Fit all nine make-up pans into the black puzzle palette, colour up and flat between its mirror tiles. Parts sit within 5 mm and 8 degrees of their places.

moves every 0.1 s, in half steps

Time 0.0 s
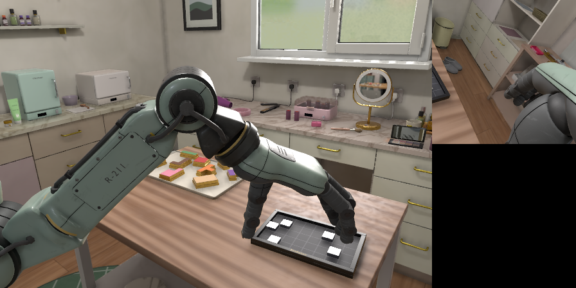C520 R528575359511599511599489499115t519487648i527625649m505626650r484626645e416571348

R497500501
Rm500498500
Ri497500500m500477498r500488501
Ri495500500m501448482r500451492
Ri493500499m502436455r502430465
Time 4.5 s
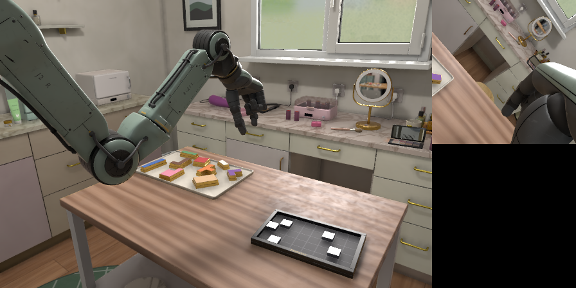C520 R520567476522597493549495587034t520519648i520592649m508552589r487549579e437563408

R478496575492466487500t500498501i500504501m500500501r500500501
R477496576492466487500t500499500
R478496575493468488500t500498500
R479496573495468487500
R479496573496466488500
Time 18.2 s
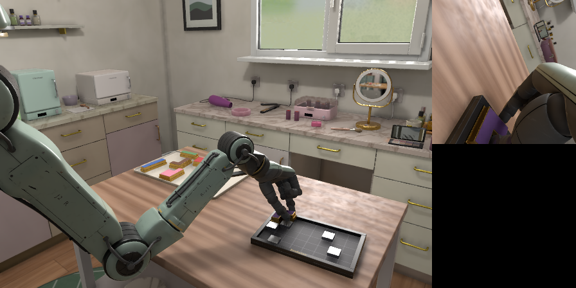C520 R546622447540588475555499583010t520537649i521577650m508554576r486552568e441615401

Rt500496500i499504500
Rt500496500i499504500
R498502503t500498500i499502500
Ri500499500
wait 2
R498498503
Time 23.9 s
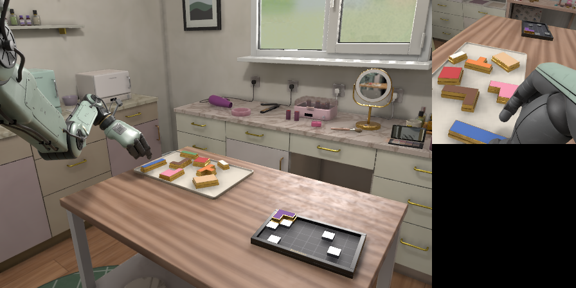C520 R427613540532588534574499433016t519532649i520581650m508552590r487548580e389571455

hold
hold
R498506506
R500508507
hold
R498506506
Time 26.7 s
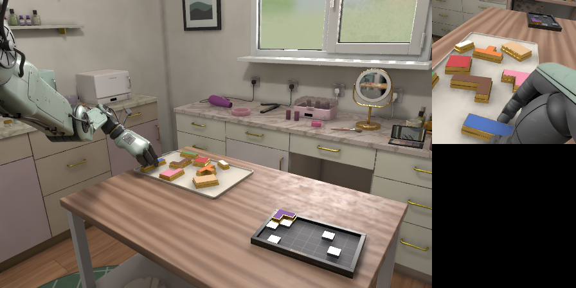C520 R432625546532588534573501431006t519537649i521573650m508552586r487548576e391561463

Rm500500496r500500497
Rm500500496r500500497
Rm500500496r500501497
Rm500500496r500501497
hold
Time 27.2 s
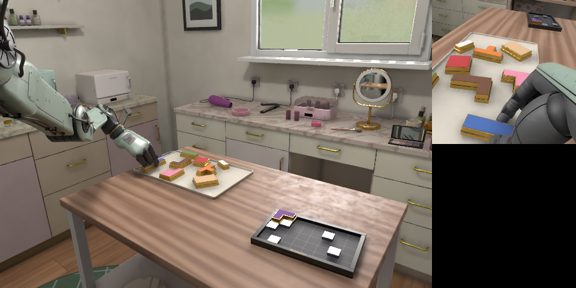C520 R432625546532588534573501431006t519537648i522573651m508552580r487549571e391561463

Rm500501497r500501497
R499504509
hold
Rm500501499r500502498
hold
hold
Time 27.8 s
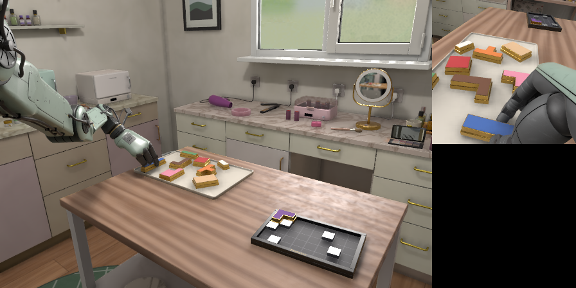C520 R432624545532588534573501431007t519537648i522573651m508554576r487552567e391561463

R497494508
R499480504
R514474490
R530474474
R544482457498500499500t504516496
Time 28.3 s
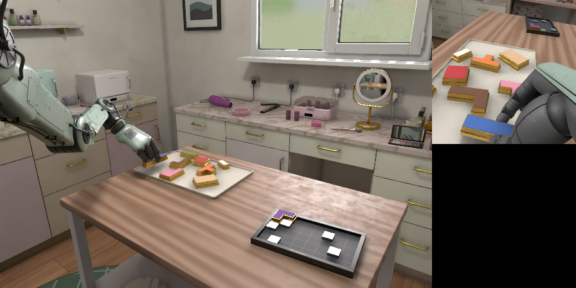C520 R436618542531588534573501431007t519537648i522573651m508554576r487552567e393569457

R554486449
R562490441
R568492432500498500500
R573494428
R574494430
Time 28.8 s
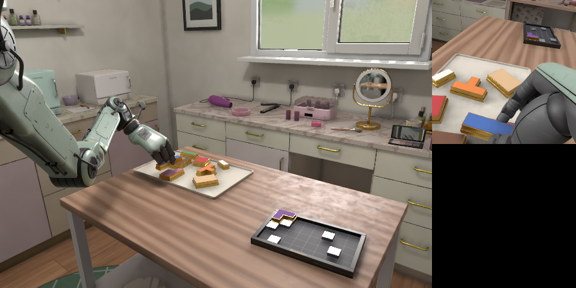C520 R454614524530589535574501433007t521537649i522573651m508554576r487552567e402586441

R573496431499500497500
R573498428
R573498428498500499500
R573498428498498499500
R573498428
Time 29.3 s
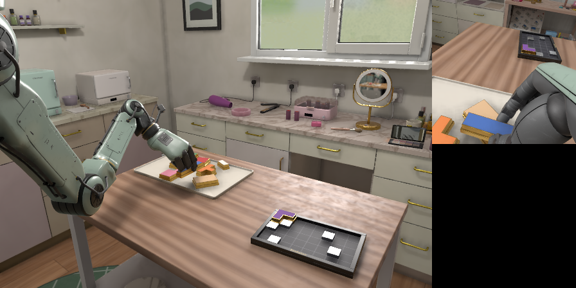C520 R474613504530589535575501434007t521537649i522573651m508554576r487552567e409596425

R573500428
R573500428501500498500
R573502428
R573502428
R573502428498498499500
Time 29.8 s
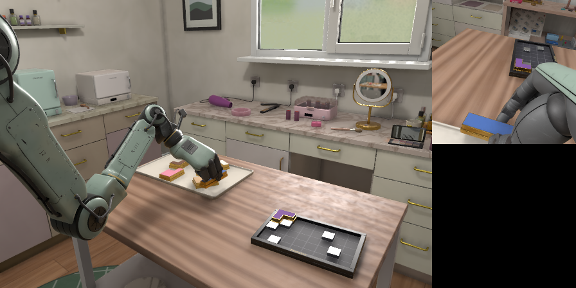C520 R495612484530589536575501434007t521537649i522573651m508554576r487552567e415601412

R573500428
R571502427
R571502427
R571504427
R571502427499498497500
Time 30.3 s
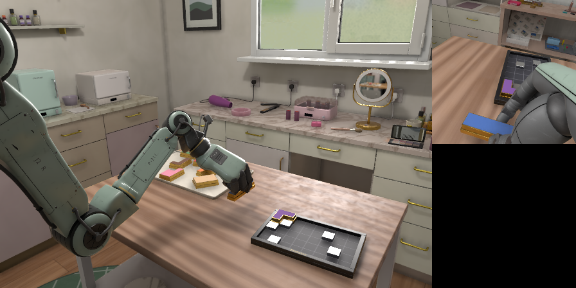C520 R516612463529589536576501435007t521537649i522573651m508554576r487552567e420603402

R573502428
R573504428
R571504427500500500500
R571504427500498500500
R573504428
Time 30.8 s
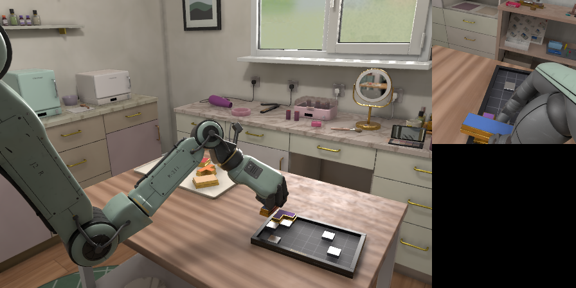C520 R535613445528589537578501437007t521537649i522573651m508554576r487552567e426603396

R573504428
R572506430499500497500
R571508427
R571506427
R568506432500498500500
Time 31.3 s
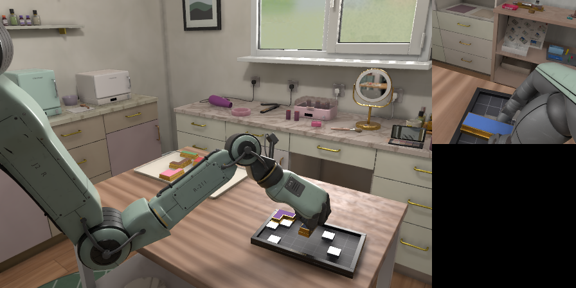C520 R556614425528588537578501438007t521537649i522573651m508554576r487552567e436600391

R563508439
R551510450
R540510462
R526508476
R513508487
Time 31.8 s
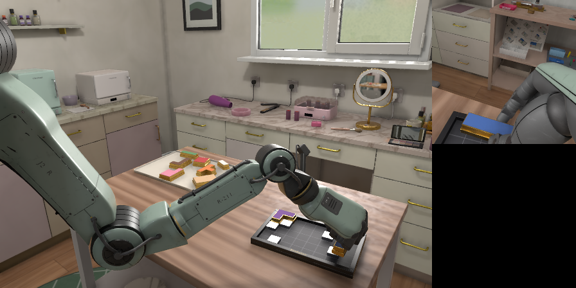C520 R571616410527588538579501439007t521537649i522573651m508554576r487552567e445597388

R505508496
hold
R497502501498500499500
hold
hold
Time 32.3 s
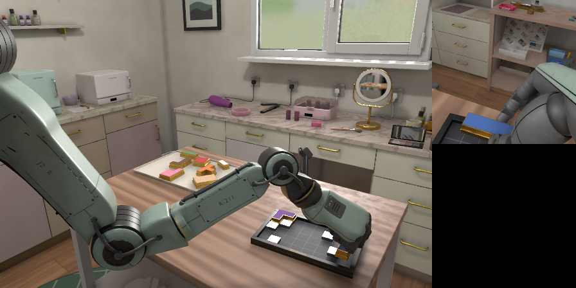C520 R572618408528589537579501439007t521537649i522573651m508554576r487552567e445597387

R498500503
hold
R497498505
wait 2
R498502503500498500500
R501504503499494502500
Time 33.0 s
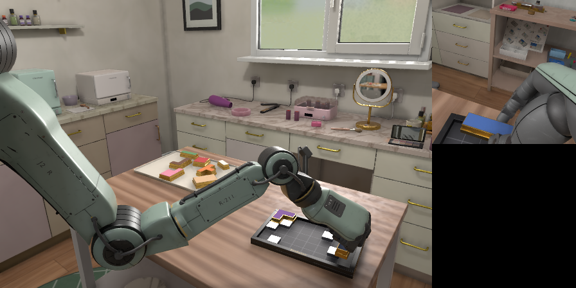C520 R572617409527589537580501440007t521537649i522573651m508554576r487552567e445597387

R501508503498490503500
R501514503495492504500
R499518502495496504500
R498516503
R498512503
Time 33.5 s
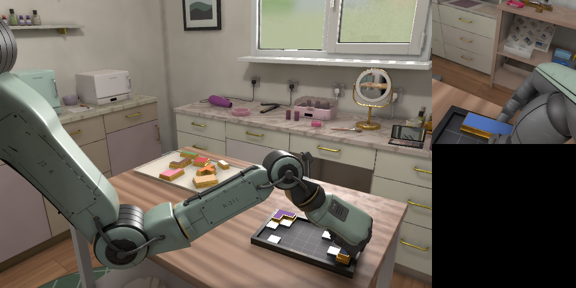C520 R573621409523590536582502443007t521537649i522573651m508554576r487552567e447596387

R498508503
R497504501
R497502498
R498500496
R499502497501500498500
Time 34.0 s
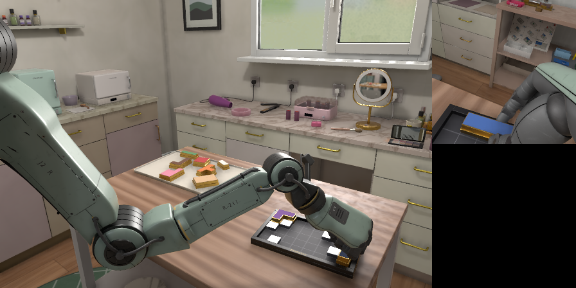C520 R573622408523590536582502443007t521537649i522573651m508554576r487552567e446596387

R497504501502500497500
R494506501502500497500
R494504501502500497500t502512497i501488496
R497504501t500504499i500496499
Rt500499500i500501500
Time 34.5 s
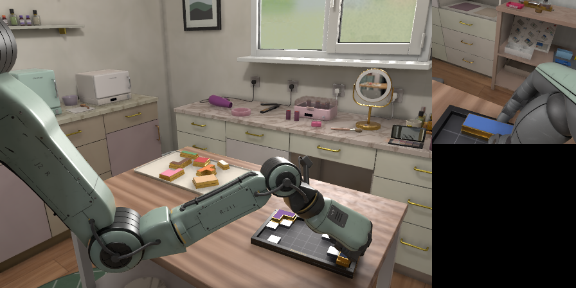C520 R573623408525589538582501443008t521537649i522574651m508554576r487552567e445597386

hold
Rt500499500
Rt500499500i500501500
Rt500497500i500503500
Rt499494500i499506499m500499504r500498504
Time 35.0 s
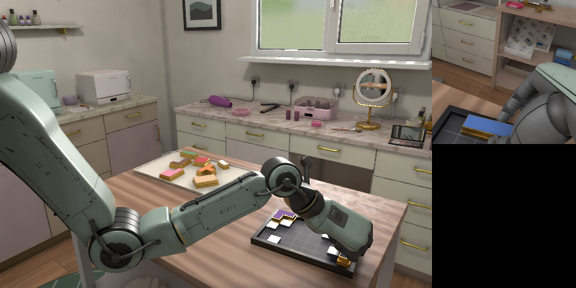C520 R573623408525589538582501443011t521535649i522576651m508554576r487552567e445597386

Rt499494500i498506499m500499508r500497507
Rt498495500m500498509r500497508
Rt498496500i499500500m499500507r500499507
Rm499500503r500499505
Rm500500503r500500504
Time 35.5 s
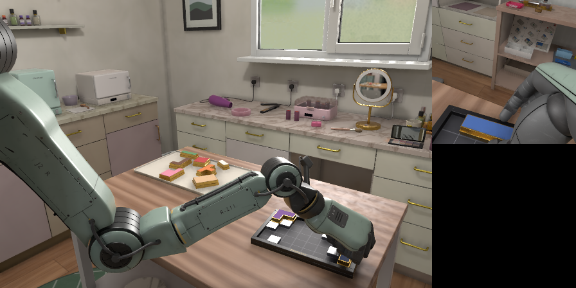C520 R573623408525589538582501443018t520530648i520581650m508552586r487548578e445597386

Rt498498500m500500503
Rt498499500i500499500
R498500503
R498490503
R496476507498498499500
R484464528492490497500t500502500
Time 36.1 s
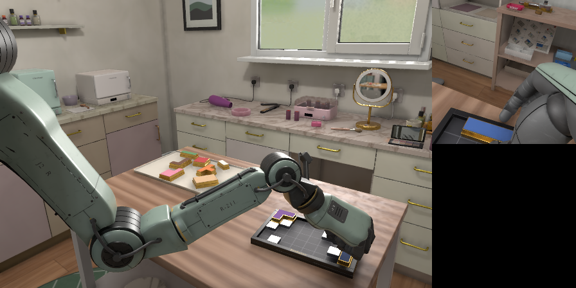C520 R573620408525589538583501444018t518529648i520580650m508552589r487549580e445597386

R467460552486482495500t501499500i500503500
R456466572481478492500t501495500i499507500
R449474582478474490500t501491500i499510500
R449478586478472490500t500490500i499511500
R449482586478472490500t500492500
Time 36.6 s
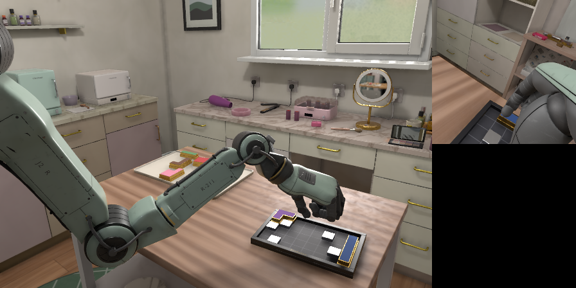C520 R561611426525593527592486464031t519522648i520591650m508552589r487549580e439599392

R445484588479472488500i500504500
R443486592481472489500
R442488593481472489500
R442490593482472488500
R440492592483472489500
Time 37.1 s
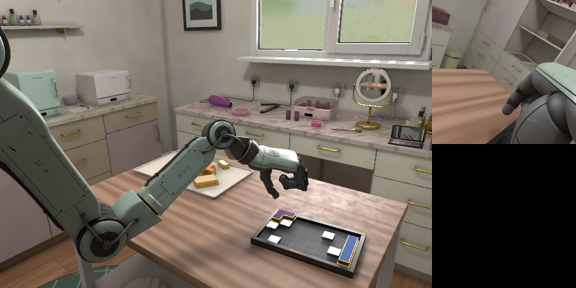C520 R546607449531594516595470493037t519517648i520594650m508552589r487549580e430601398

R440494592484472492500
R442494593484474492500
R442496593484474492500
R442498593486474493500
R442500593486474495500
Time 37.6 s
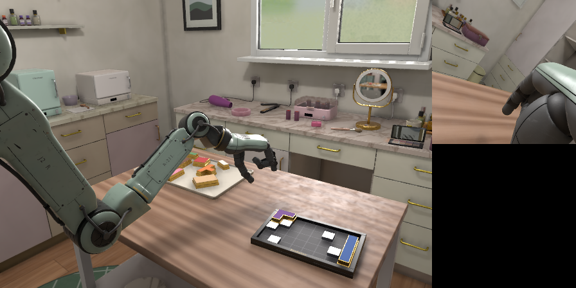C520 R529605476536593509590463524037t519517648i520594650m508552589r487549580e425601404

R443502592485474497500
R443502592485472497500
R442502593484472499500
R442506593481474499500
R443508592481474499500
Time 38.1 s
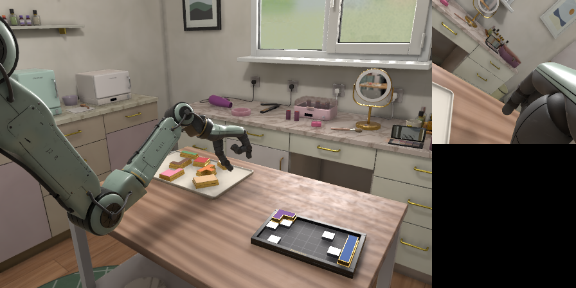C520 R515605499537593504581466549037t519517648i520594650m508552589r487549580e424598415

R443508592480472501500
R442508593480472501500
R442510593480472501500
R444514590477472501500
R445514588477472499500
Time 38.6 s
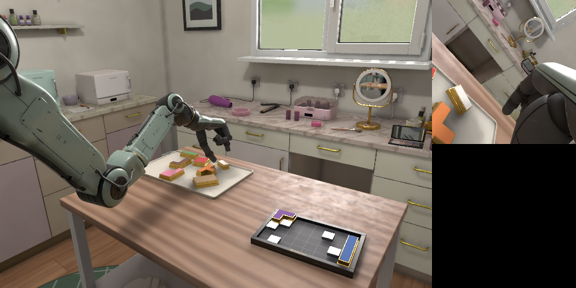C520 R498607525538592493562481576037t519517648i520594650m508552589r487549580e423590430

R446516587477472499500
R447518585477474499500
R451516576479476498500
R458518566482478498500
R466518554488482497500
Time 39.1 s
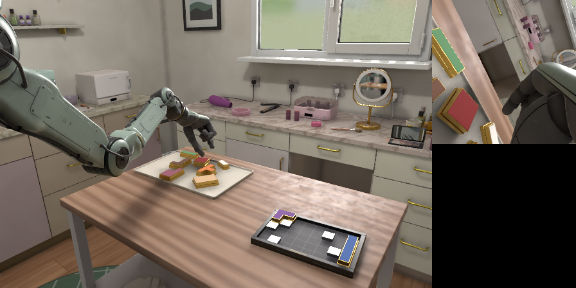C520 R485611545543589483543496590037t519517648i520594650m508552589r487549580e421578446

R475516541489486498500
R482516526494490498500
R492514516498494499500
R496512507
hold
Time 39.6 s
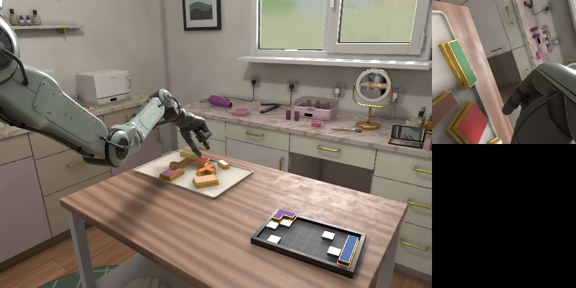C520 R482613550546587482537500593037t519517648i520594650m508552589r487549580e420573451

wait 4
R499506502
hold
hold
R499504502
hold
R499506502
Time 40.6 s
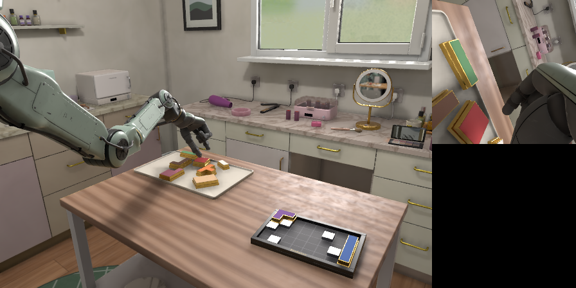C520 R482614550546587483537499593037t519517648i520594650m508552589r487549580e420574451

R498514503
R498524503499500502500
R499538504
R499548504t500502500i500499500
R498542503
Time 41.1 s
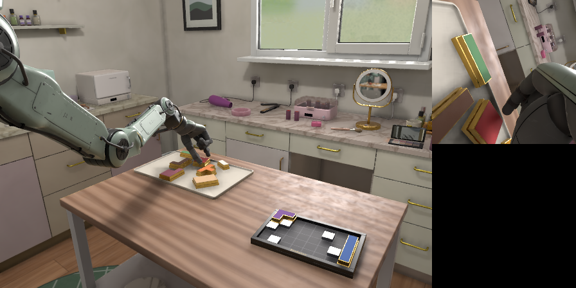C520 R482622550545588482537500593036t519518648i520594650m508552589r487549580e420574451

R498528503
R498514503i500499500
hold
R499504502
Rt500503500i500496500
Rt500506500i500493500
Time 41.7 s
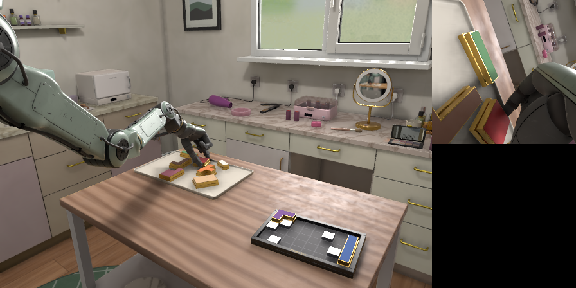C520 R482624550545588482537500593034t519520648i520592650m508552589r487549580e420574450

Rt500509500i500495500
R499502502498500499500t500499500i500498500
Rt501503500i501493499m500500499r500500499
R498504503t501509499i501487498m500500497r500500496
Rt501515497i502484497m500500496
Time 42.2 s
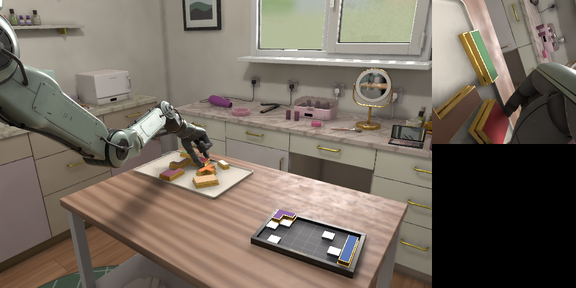C520 R482624550545587482537500593029t520522649i520588650m508552588r487549578e420574451

Rt501515497m500500496r500500496
Rt501517497i502484497m500500496r500500497
Rm500500496r500500497
Rm500500496r500501497
hold
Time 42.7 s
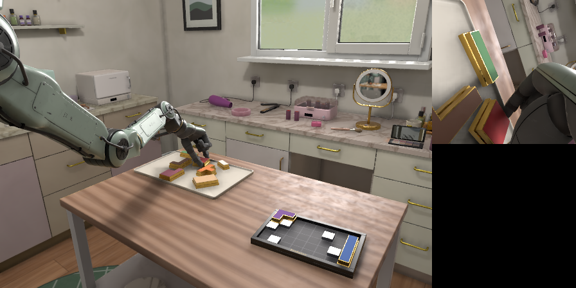C520 R482624550545587482537500593027t520523649i520587650m508552581r487549572e420574451

Rm500500496r500501497
R499496502
R499486502m500501497r500501497
R505476489
R515466467500502500500
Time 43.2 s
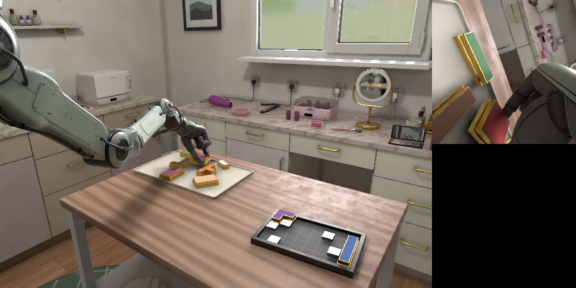C520 R483621549545587482537500593028t520523649i520587650m508553577r487551568e420575450

R528468441
R538476422500504500500
R542484413
R544488409497504501500
R543494408497506501500
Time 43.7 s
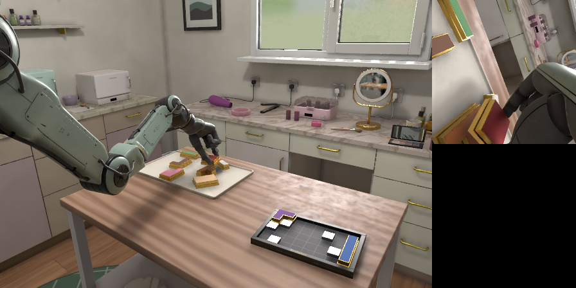C520 R492614531545588482539499592028t520523649i520587650m508553576r487551568e423587435

R543496408
R544496407498504499500
R546496408498506499500
R544500409497506501500
R544500409497504501500
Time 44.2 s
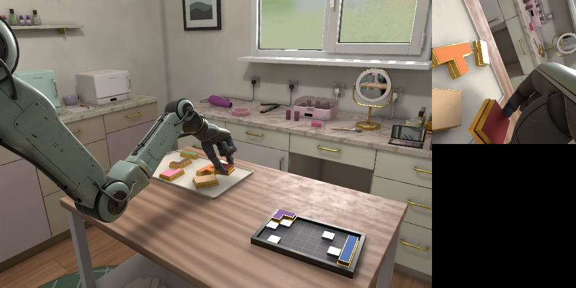C520 R506612503544588480543500590028t520523649i520587650m508553576r487551568e425595420

R543502408498504499500
R543502408498506499500
R543502408
R544502409497504501500
R543504411497506501500
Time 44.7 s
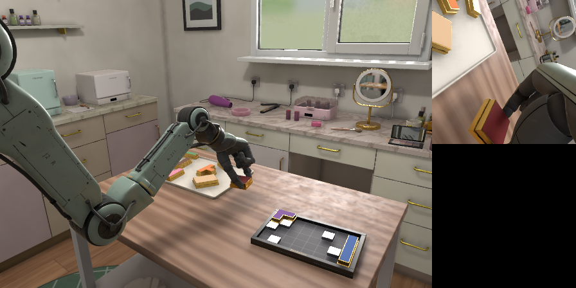C520 R519612477543587478546500589028t520523649i520587650m508553576r487551568e427600407

R543504411498506499500
R542506410500504500500
R543506408500504500500
R543508408498504499500
R543508411498504499500
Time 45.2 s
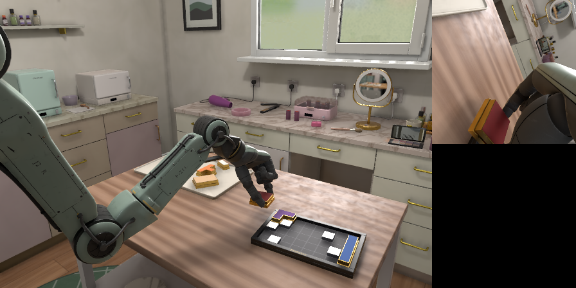C520 R532613451542588476550500587028t520523649i520587650m508553576r487551568e428602397

R540510416498504499500
R536510423498504499500
R529510435497504501500
R522512450497504501500
R515512467
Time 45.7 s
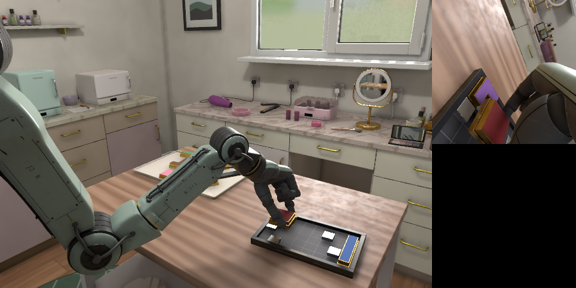C520 R542616431541587474552500585028t520523649i520587650m508553576r487551568e430603390

R508512481
R502508494
hold
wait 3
R498500503
hold
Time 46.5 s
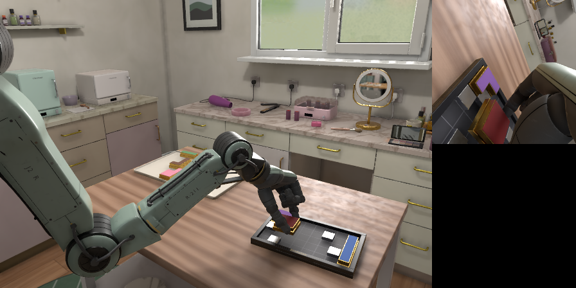C520 R543617428541587474553501585028t520523649i520587650m508553576r487551568e430603389

hold
hold
R498504503501500503500
R498510503501502506500
R499516504499502504500
R498522503498500503500
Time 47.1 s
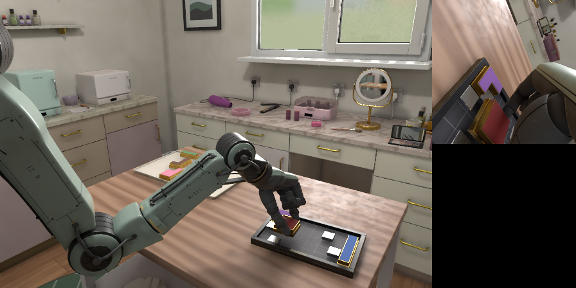C520 R543619428538588473553502584028t520523649i520587650m508553576r487551568e431602390

R497520505498500503500
R498512503
R498506503
hold
R496504507
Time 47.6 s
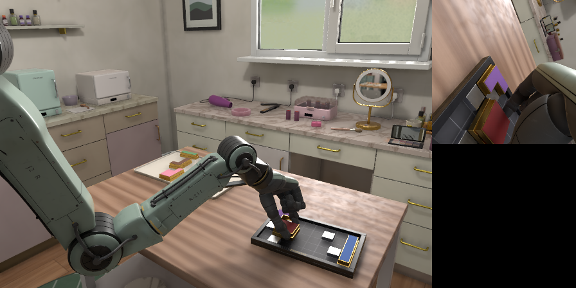C520 R543622429537589473554504584028t520523649i520587650m508553576r487551568e431602390

R496504509
R497506505
R496508502502500497500
R496510502505500496500
R497510501505500496500t500512498i501488498m500501499r500501499
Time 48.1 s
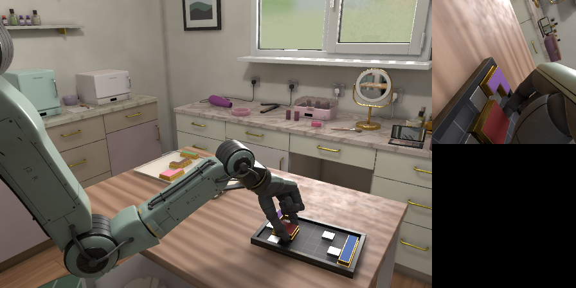C520 R543623429539589475554501584028t519523649i520587650m508553576r487551568e430603389

R497506501t500504500i500496500m500501500r500501500
Rt500499500i500501500m500499500r500499500
Rm500499501r500499501
Ri500501500
Rt500499500
Rt500497500i500503500
Rt500495500i500505500m500500503r500499503
Rt500497500m500500507r500499506
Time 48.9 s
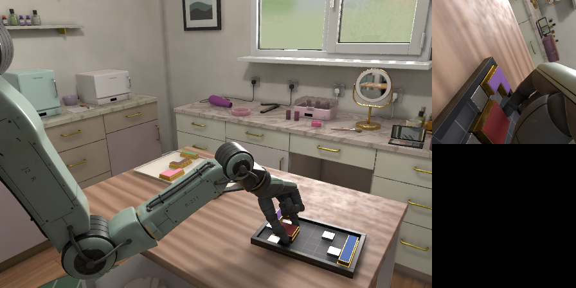C520 R543624429539589475554500584035t519518649i519592650m508553578r487550569e429603388

Rt501500500m500500507r500499507
Rm500500507r500499507
Rm500500506r500499505
hold
hold
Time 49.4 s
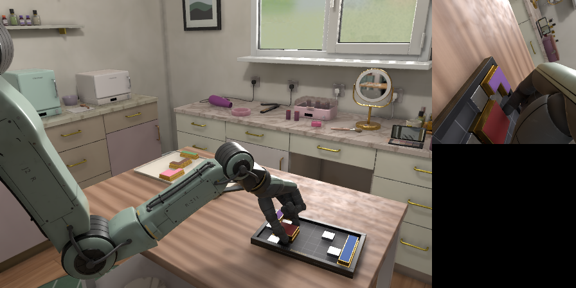C520 R543624429539589475554500584036t520518649i519594650m508553588r487548579e429603388

R498490503m500500501r500500501
R494476508500498500500
R483464529500488500500
R469460554498478499500t500499500
R457466575498470499500
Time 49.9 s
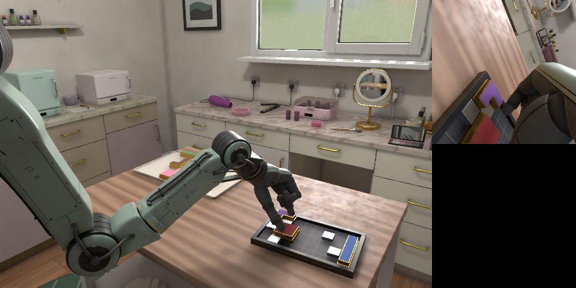C520 R540616435542588479546500589036t520518649i519594650m508553589r487548580e430603390

R449476586500464500500
R447484589500462500500
R448488591500462500500
R448492591500464500500
R448494591500464500500
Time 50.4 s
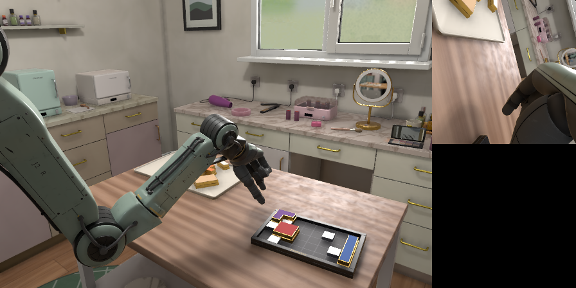C520 R526611459547588494514500599037t520518649i519594650m508553589r487548580e430602396

R448494591500462500500
R449496589500462500500
R451498587500462500500
R449498589502462501500
R449500589502462501500
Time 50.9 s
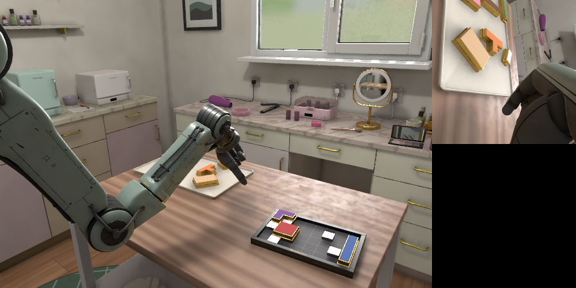C520 R513609483547588510478500598037t520518649i519594650m508553589r487548580e433599404

R449500589501462498500
R451502587501464498500
R451504587502464501500
R452506588502462501500
R453508587500462500500
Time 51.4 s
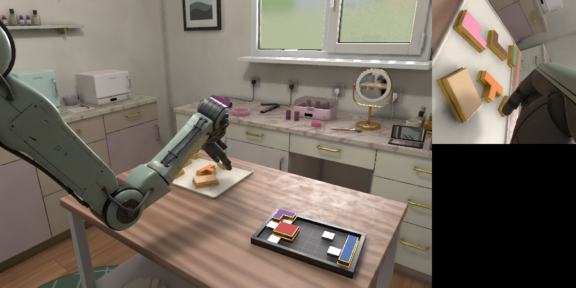C520 R499609508541587527446500584037t520518649i519594650m508553589r487548580e436593416

R457510582500466500500
R461510572502470501500
R468512558502476501500
R475514544500482500500
R484516528501488498500
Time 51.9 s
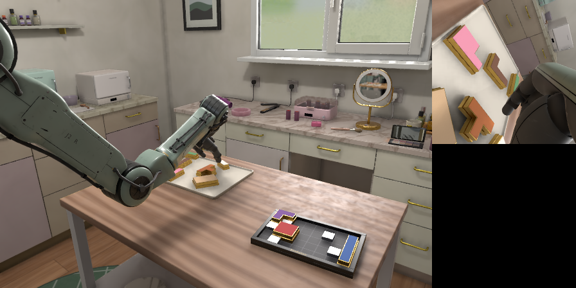C520 R489612526533587536426501567037t520518649i519594650m508553589r487548580e439586427

R489514517
R496508507502498501500
hold
hold
R497504501
